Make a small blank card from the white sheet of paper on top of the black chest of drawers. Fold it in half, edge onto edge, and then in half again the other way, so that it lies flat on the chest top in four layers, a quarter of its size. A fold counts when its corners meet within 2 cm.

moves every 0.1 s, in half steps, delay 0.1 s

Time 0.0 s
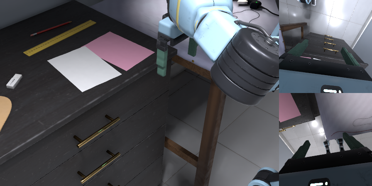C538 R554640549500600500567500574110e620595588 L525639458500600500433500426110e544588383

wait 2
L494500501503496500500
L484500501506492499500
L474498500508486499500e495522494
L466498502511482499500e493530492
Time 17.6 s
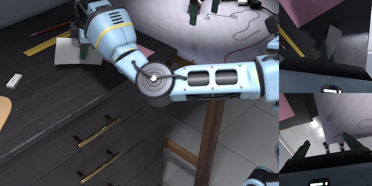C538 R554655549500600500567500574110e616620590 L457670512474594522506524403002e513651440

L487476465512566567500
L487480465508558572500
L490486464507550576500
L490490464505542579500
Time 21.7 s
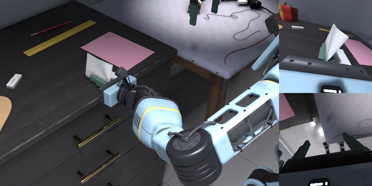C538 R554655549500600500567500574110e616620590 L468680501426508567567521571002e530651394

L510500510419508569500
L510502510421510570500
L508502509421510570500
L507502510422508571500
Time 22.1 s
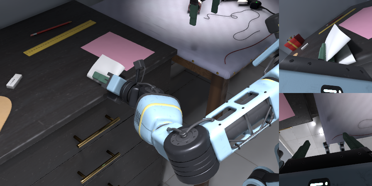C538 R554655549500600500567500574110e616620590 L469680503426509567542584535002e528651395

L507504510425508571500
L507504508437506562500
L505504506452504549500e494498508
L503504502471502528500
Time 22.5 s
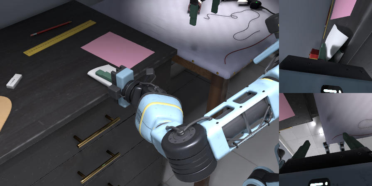C538 R554655549500600500567500574110e616620590 L471680505426506567499600491002e527651397

hold
hold
hold
L494468498511498483500
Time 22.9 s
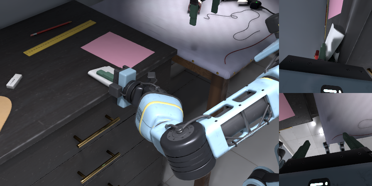C538 R554655549500600500567500574110e616620590 L471680505426506567495599486002e527651397

L489436494522496464500
L489420491531494450500
L490432490532492442500e502446484
L489460489534486433500
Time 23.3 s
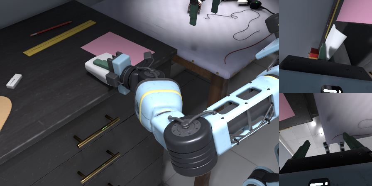C538 R554655549500600500567500574110e616620590 L469665503427520565533594508002e528641393

L487492487534480423500
L490516487533476422500
L490526487531472423500
L490532487527466425500
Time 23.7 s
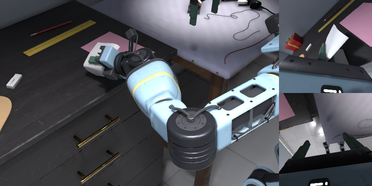C538 R554655549500600500567500574110e616620590 L466667500433542561570563534002e527638394

L490534487524460425500
L491530485522456426500
L491522485519452426500
L494514485514446430500
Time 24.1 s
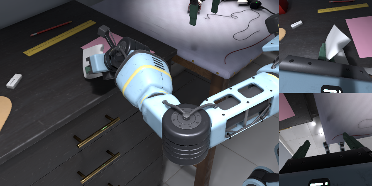C538 R554655549500600500567500574110e616620590 L464674497447570548572507569002e524640399

L494504485511442433500
L494500485506440436500e473500552
L493500482502436438500e473496555
L493500482497430442500
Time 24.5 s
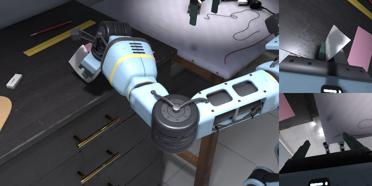C538 R554655549500600500567500574110e616620590 L462674493467589530529479593002e518640409

L493502482491428445500
L495502484487426452500
L496504482481426455500
L495502484481434463500
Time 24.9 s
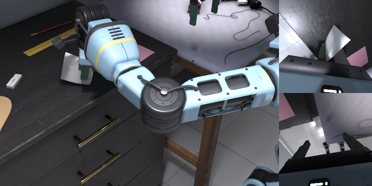C538 R554655549500600500567500574110e616620590 L461674490488599511476486596002e513640424

L497500488482446471500
L499504492487466485500
L500512497494488495514
L501514496
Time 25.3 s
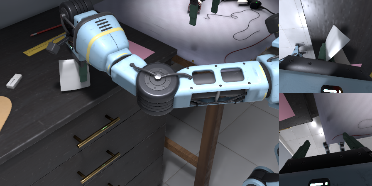C538 R554655549500600500567500574110e616620590 L461675488500600500450500587003e511639433

L503508490500500500527
L504502488
L506500489
L503492492
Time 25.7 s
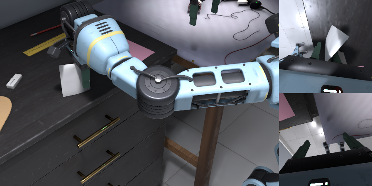C538 R554655549500600500567500574110e616620590 L461676486500600500450500587030e512640431

L501480496
L501456498e498476503
L500432500
L500418500e497456513
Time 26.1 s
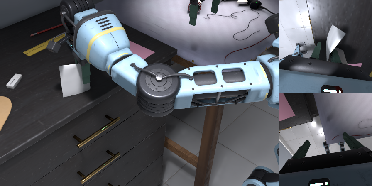C538 R554655549500600500567500574110e616620590 L462665485500600501450500587030e511635431

L502418501e499446512
L500440500e501460508
L500474500e502484504
Le501494498
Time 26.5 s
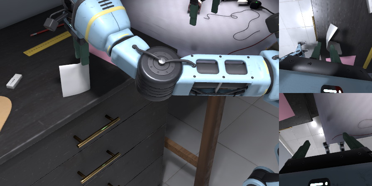C538 R554654549500600500567500574110e616620590 L462655485500600501450500587030e511628433

hold
hold
hold
hold
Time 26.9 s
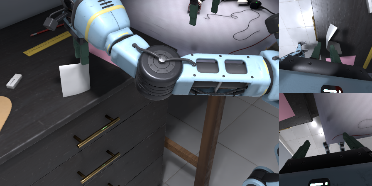C538 R554655549500600500567500574110e616620590 L462655485500600500450500587030e511627433

L501500506500540500540e502488497
L503500510500580500540
L504500511500594500540
L504502511502594501500
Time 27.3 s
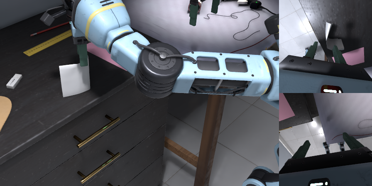C538 R554655549500600500567500574110e616621590 L462655487500600500502500600073e511626433

L503502510502596501500
L503506510500590500500
L501528508499556502500e501504496
L500556503499520502496e502516484
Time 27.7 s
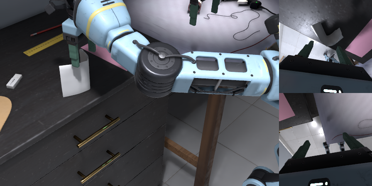C538 R554655549500600500567500574110e616620590 L463658489500600500550500586077e511627434

L498570499
L500574500501500498490
L500566500
L500552500500500500468
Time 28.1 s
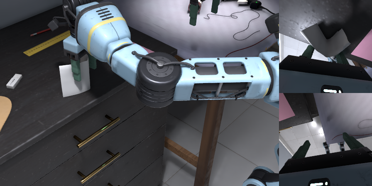C538 R554655549501600500567500574110e616620590 L463673489500600500552500586063e511633431

L500530500
L500512500500500500490
L500504500502500501490
L500502500500500500463
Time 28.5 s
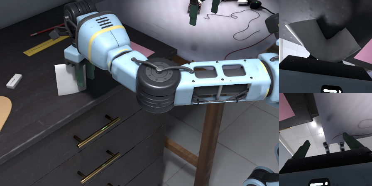C538 R554655549500600500567500574110e616620590 L463677489500600500552500586025e512634430

hold
hold
hold
hold
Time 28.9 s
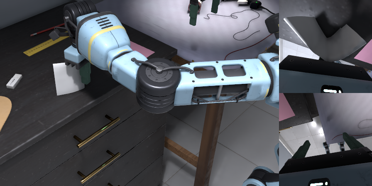C538 R554655549500600500567500574110e616620590 L463677489500600500552500586000e512634431

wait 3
L500500500500500500540
L500500500500500500540
L500500500500500500540
L500500500500500500539
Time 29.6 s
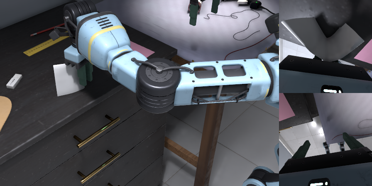C538 R554655549500600500567500574110e616620590 L463677489500600500552500586032e511634431

hold
hold
L497500500500498500534
L490498503500494500500
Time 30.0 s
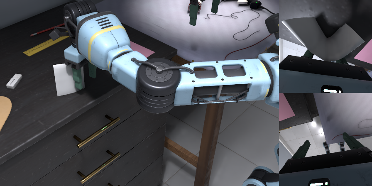C538 R554655549500600500567500574110e616620590 L463677489500600500551500586071e511634431

L485494506500492500500
L481490508502490501500
L478490509502488501500
L478492509500488500500
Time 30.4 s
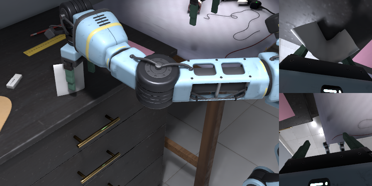C538 R554655549500600500567500574110e616620590 L458675491500600501544499590091e511633435

L482494507500490500500
hold
hold
hold
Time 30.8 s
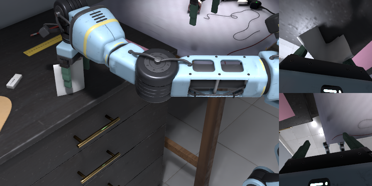C538 R554655549500600500567500574110e616620590 L456675491500600501541499591091e511633438

L500500500500502500486
L498502499498508499500
L500506497497512500473
L501508498497510500500
